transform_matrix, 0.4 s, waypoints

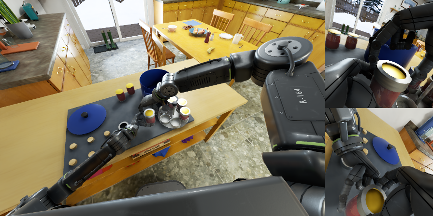R 460 17 132, -1 -2 -100, 26 97 -2, 49, tips 13 8 105, 20 70 105, 5 69 105, -8 36 47, -18 35 43. L 456 19 83, 28 -84 -45, -95 -32 0, 62, tips 13 -2 105, 20 -77 105, 5 -76 105, -8 -34 52, -18 -33 49. Base. Camera 128 -8 583, 61 -8 -78, -12 -99 0
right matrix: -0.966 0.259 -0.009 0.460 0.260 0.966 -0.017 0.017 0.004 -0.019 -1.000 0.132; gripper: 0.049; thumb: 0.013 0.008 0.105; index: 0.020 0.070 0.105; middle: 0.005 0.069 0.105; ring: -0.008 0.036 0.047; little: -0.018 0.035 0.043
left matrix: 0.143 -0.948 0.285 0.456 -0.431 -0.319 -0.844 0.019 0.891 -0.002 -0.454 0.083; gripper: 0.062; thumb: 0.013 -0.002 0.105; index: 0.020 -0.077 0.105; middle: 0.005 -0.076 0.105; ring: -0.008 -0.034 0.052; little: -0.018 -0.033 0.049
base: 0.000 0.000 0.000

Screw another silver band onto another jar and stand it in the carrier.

right matrix: -0.986 -0.168 -0.007 0.460 -0.168 0.986 0.004 0.018 0.006 0.006 -1.000 0.133; gripper: 0.034; thumb: 0.016 0.046 0.094; index: 0.018 0.047 0.101; middle: 0.005 0.050 0.100
left matrix: 0.034 -0.997 0.071 0.457 -0.454 -0.079 -0.888 0.021 0.890 -0.002 -0.455 0.083; gripper: 0.054; thumb: 0.013 -0.006 0.105; index: 0.020 -0.073 0.105; middle: 0.005 -0.071 0.105; ring: -0.008 -0.034 0.056; little: -0.018 -0.033 0.050
